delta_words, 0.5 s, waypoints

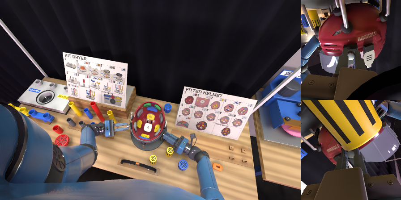R 94 841 313, -82 6 57, -53 -45 -72, 17. L -147 832 369, 99 6 15, -12 -35 93, 16. Base. Head 14 56. Camera 970, 0 83 56, 100 0 0

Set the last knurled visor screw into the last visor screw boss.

R right 0 tipaway 0 close 17 L right 2 up 1 near 1 tipnear 21 ccw 1 tipright 3 close 16 B500500500 E500500
